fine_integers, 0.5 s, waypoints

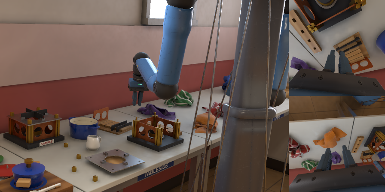R 417 -211 229, 32 28 -91, -67 74 0, 34. L 499 243 152, 17 -1 -98, 2 100 0, 16. Base. Camera -1261 707 613, 94 -27 -23, -26 -96 7
41684,-21144,22873,-9746,25460,2118,3370,49905,24260,15152,325,29664,-69,1574,0,0,0

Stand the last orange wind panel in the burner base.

41683,-21138,22868,-9770,25470,2137,3370,59588,35287,14500,8299,28554,-662,1874,-4,-1,1
